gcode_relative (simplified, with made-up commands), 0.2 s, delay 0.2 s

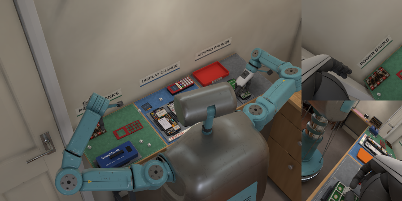R 376 -487 23, -8 6 -100, 1 100 6, 2, tips 18 35 106, 19 58 108, 6 44 63. L 413 299 324, 0 0 -100, -100 0 0, 96, tips 15 12 123, 21 -106 124, 4 -106 125. Base. Camera -590 612 1551, 58 -33 -74, -53 -84 -4

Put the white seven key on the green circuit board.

T1 G91 G1 X0.0 Y-0.1 Z-0.6 A0.0 B0.0 C0.0 S0.0
